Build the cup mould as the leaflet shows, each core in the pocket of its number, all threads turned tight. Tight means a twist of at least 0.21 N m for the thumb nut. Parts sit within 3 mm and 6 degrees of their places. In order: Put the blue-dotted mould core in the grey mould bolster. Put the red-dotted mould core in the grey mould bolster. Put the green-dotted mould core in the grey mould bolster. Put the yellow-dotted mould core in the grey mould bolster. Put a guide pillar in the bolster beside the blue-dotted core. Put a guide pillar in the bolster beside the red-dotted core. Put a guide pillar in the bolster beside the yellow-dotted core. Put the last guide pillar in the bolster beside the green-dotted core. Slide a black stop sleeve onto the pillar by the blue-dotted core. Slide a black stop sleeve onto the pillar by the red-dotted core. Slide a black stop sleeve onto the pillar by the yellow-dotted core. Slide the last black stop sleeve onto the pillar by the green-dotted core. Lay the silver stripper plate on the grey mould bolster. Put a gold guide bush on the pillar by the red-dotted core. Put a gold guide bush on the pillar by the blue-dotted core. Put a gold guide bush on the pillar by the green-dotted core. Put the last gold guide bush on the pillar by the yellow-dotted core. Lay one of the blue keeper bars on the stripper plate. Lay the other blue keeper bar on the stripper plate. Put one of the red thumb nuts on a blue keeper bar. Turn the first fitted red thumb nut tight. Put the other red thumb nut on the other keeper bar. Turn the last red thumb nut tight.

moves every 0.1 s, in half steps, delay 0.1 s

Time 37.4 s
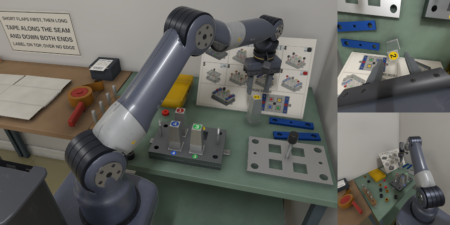C537 R570636460500600501401500487052e507557407

R499556499
R500556497
R500542497
R499524499
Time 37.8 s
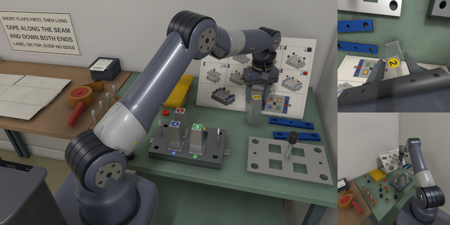C537 R570648460500600500401500488052e509561409

R499510499
hold
hold
R499498499500502500460
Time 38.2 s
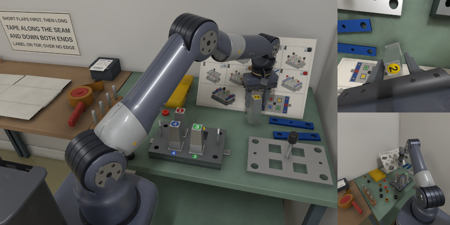C537 R570650460500600500401500488052e509562409

R499498499500502500460
R499498499500500500460
R499498499500500500460
R499498499500500500465
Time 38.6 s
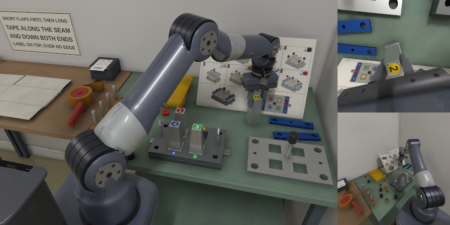C537 R570650460500600500401500488034e509562409

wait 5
R497478497
R491456495500506500500
R475438488501524499500
R460438479500542500500
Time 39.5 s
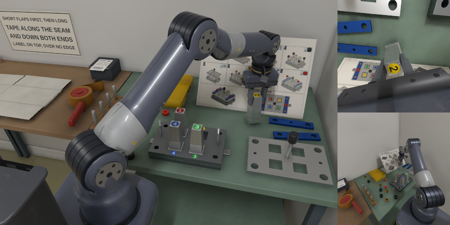C537 R569645459499600500400499492034e506557407

R448452474500554500500
R444472473500558500500
R439482471500560500500
R439484471500562500500
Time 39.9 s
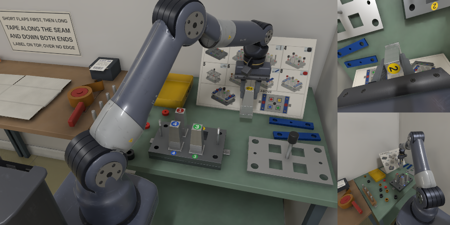C537 R558637454500600500405500532034e497545401

R438484470500564500500
R441484470500562500500
R441484470500562500500
R441486470500562500500
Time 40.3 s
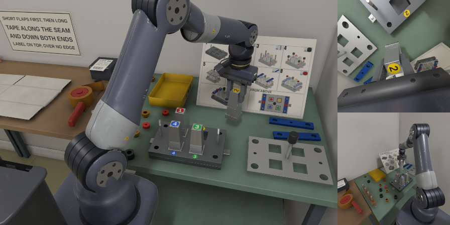C537 R545634447500600500430500572034e488537396

R441486470500562500500
R441484470501564501500
R442484471501564501500
R441486470500562500500
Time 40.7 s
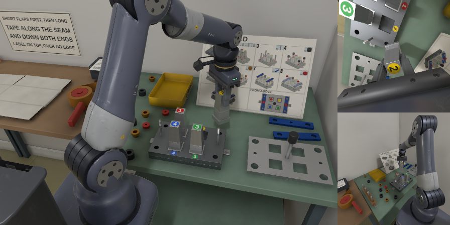C537 R532632441500600501471499596034e479530389

R439490471500562500500
R444496473500560500500
R455516478501548501500
R470534486501532501500
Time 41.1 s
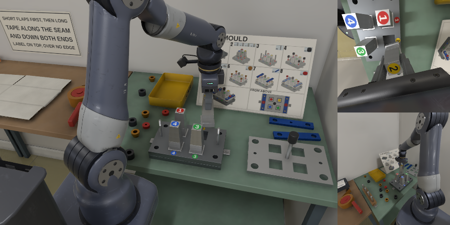C537 R520631435500600501516499599034e471526383

R486532492499516501500
R496520496
hold
hold
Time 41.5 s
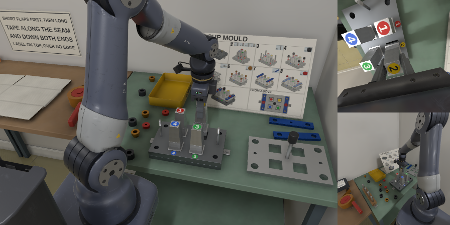C537 R517638434500600500526500597034e472527385

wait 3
R500498500
hold
R501498499
hold
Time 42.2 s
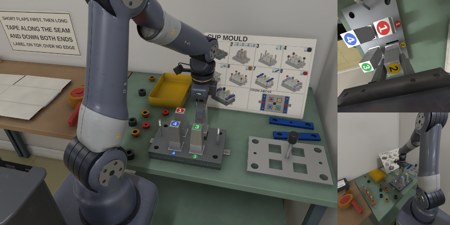C537 R517638434500600501526500597034e473527385

hold
R499506499
R499516499
R499518499
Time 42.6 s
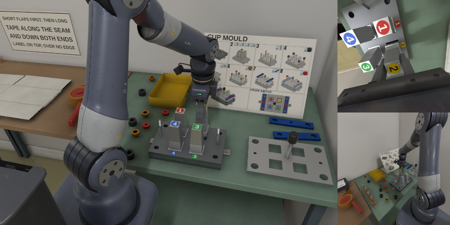C537 R517639434500600501526499597034e473527386

R500514500
R500518500
R499520499
R500518497
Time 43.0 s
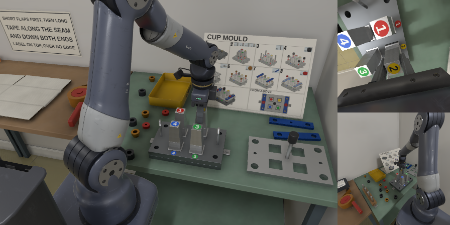C537 R517644434500600501526500597034e475529388

R499510499
R499504499
hold
hold
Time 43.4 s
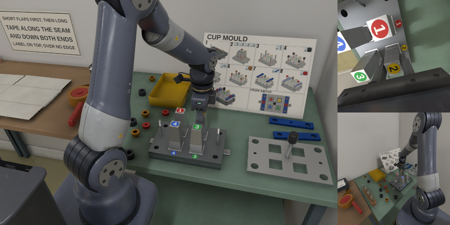C537 R517646434500600501526499597034e476529389

R500502500500500500512
hold
hold
hold
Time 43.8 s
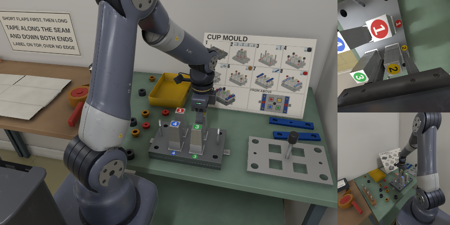C537 R517647434500600501526500597046e476529389

R500488497
R500470497
R494448500500500500488
R480428504
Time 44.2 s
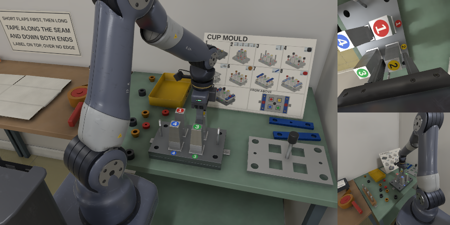C537 R517641434500600501526500597045e473527386

R454436509500498500500
R423470516500494500500
R403498522500492500500
R398506523500492500500
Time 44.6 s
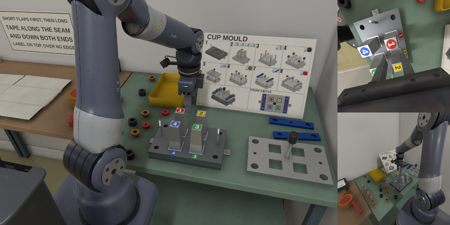C537 R505632436500600501523499597034e466524381

R398504523500492500500
R398504523500492500500
R398506523500492503500
R396506521500492503500
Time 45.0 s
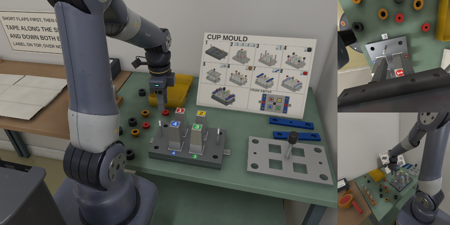C537 R480634442500600500517500599034e457523379

R398504523501492501500
R396504524500492500500
R399506524500492500500
R399506524501492501500
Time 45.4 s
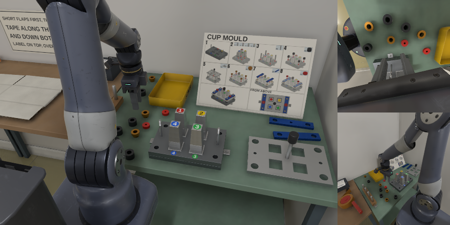C537 R457635447501600500511500599034e452523381

R398504523500492503500
R396504524500492503500
R396506524501492501500
R398506523501492501500
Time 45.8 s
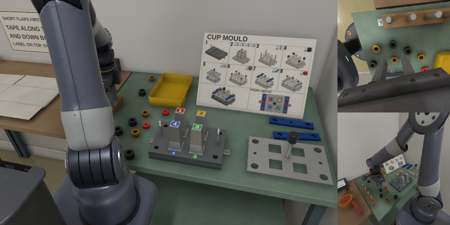C537 R435636451501600500505500600034e446525386

R410508521499494501500
R430514517499494501500
R458520510
R482518505501498501500
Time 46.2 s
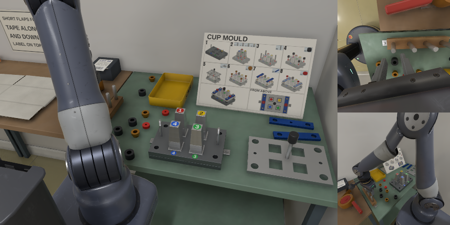C537 R419639455501600499500501600034e440527393

R496512502
hold
hold
hold
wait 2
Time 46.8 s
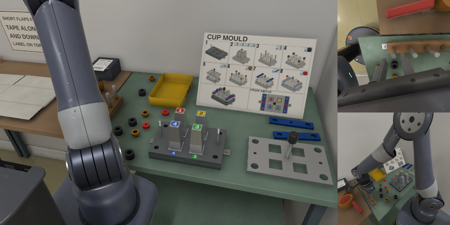C537 R418641455500600500500500600034e439528394

R504498498
hold
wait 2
R503518497
R503538497
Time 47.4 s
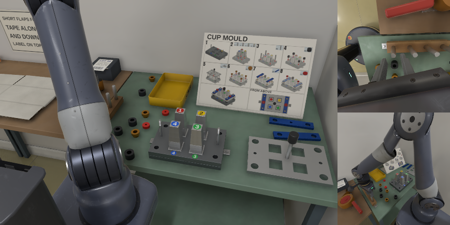C537 R419641455500600500500500600034e439528395

R503552497
R501552496
R501540499
R501522499
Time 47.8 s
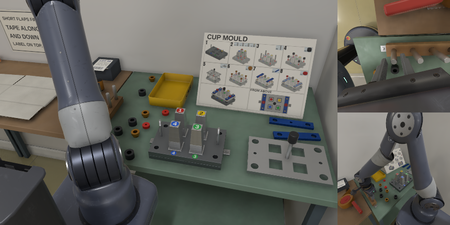C537 R419652454500600500500500600034e437531401

hold
R501502499
hold
R501498499500500500466
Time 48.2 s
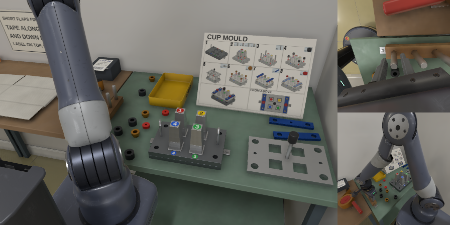C537 R419654455500600500500500600034e437532402

hold
hold
hold
hold
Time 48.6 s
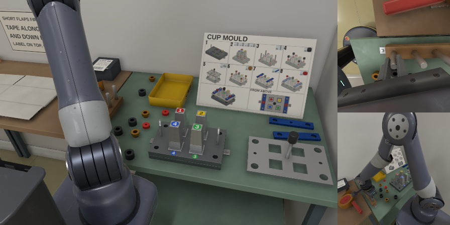C537 R419653454500600500500500600015e437532402

hold
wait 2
R501480499
R503460497
R511442494
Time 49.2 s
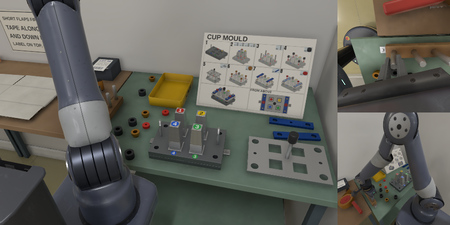C537 R419650454500600500500500600015e438530399

R524440486
R554458468
R581480450
R594492442
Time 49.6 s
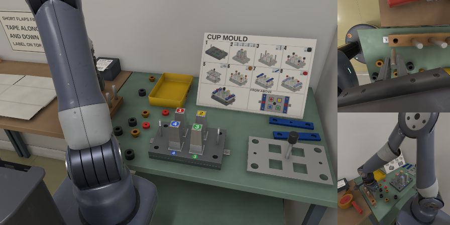C537 R430641448500600500500500600015e444525388

R593496444
R595496444
R597496442
R595496441
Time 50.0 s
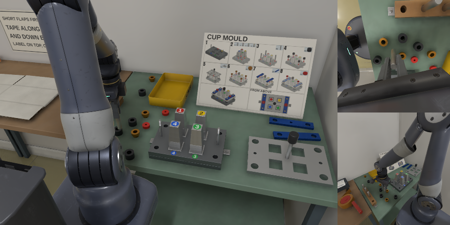C537 R450640436500600500500500600015e450522376

R595496441
R595496444
R594496445
R577504454
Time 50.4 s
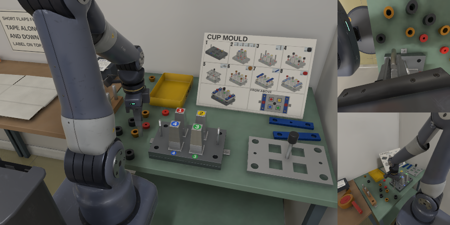C537 R470639424500600501500499600015e452521367

R557512465
R533516482
R512514492
R503508500
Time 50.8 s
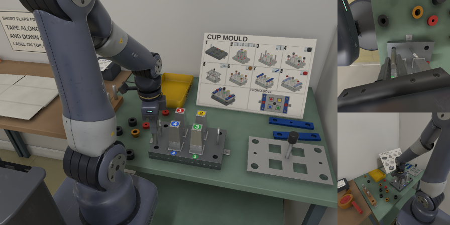C537 R478642420500600500500500600015e454521368

hold
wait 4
R500500500
hold
hold
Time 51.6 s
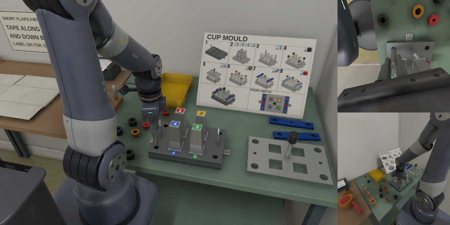C537 R478643420500600500500500600015e454521369

hold
R499506499
R497514500
R500518500
R503516500
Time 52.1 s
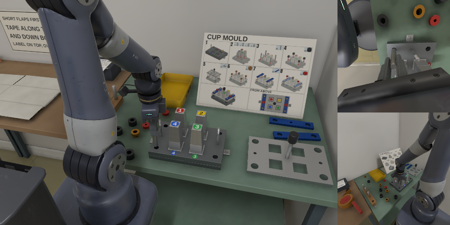C537 R478645420501600500500500600015e455522372

R504514498
R501510499
hold
hold
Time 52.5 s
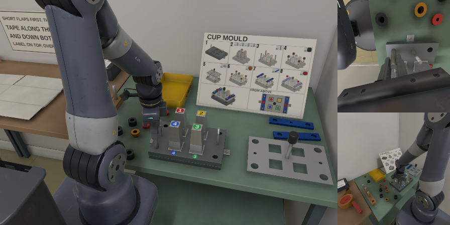C537 R478648420501600500500500600015e456522374

hold
R500508500
R500516500
R500516500
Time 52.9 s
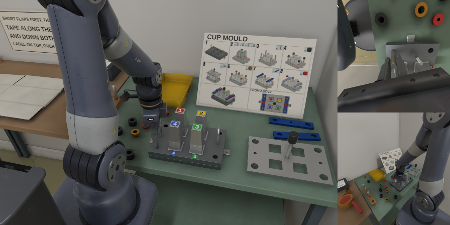C537 R478650420501600500500500600015e457522376

R500510500
hold
R500502500
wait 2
R500504500500500500513
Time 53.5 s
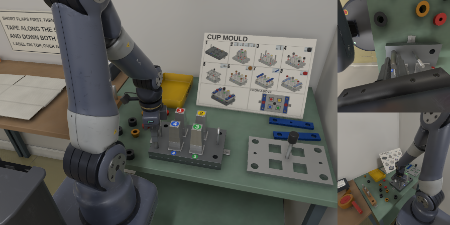C537 R478651420501600500500500600015e458523377

hold
hold
R501498499
R501486499
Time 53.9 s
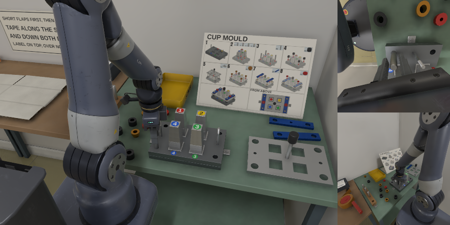C537 R478652420501600500500500600028e458523378

R501466499
R490448507500500500506
R474436522
R455446543
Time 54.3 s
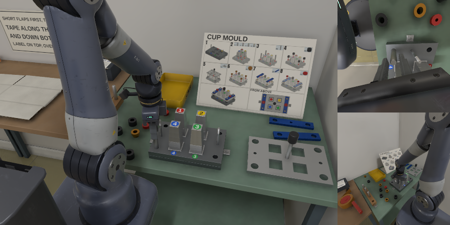C537 R477643421501600500500500600034e453521369

R433472561
R419492573
R417500576
R417500576
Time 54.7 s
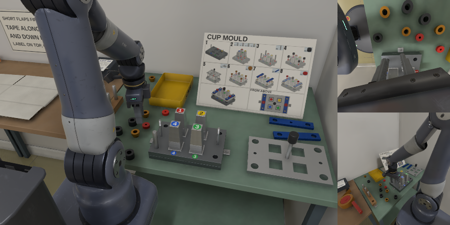C537 R462638434501600500500500600034e452522375

R418500574
R420498575
R420498575
R417500576
